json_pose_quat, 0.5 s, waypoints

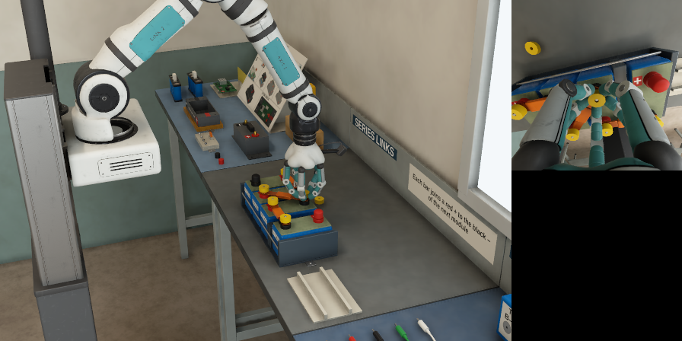R 558 -3 970, 0 0 -100, -92 -39 0, 23, tips 0 -19 146, 18 -5 147, 12 16 147, -11 15 147, -19 -6 147. Base. Camera -42 -1555 1858, 26 86 -44, 95 -30 -3
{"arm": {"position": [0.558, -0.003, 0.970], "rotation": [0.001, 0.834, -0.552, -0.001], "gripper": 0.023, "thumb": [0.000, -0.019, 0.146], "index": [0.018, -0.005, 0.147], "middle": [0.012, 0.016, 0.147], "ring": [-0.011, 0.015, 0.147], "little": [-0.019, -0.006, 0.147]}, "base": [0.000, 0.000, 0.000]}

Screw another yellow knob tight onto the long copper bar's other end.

{"arm": {"position": [0.558, -0.003, 0.969], "rotation": [0.000, 0.967, -0.256, 0.001], "gripper": 0.031, "thumb": [0.000, -0.025, 0.145], "index": [0.023, -0.007, 0.146], "middle": [0.014, 0.020, 0.146], "ring": [-0.015, 0.019, 0.146], "little": [-0.024, -0.008, 0.146]}}
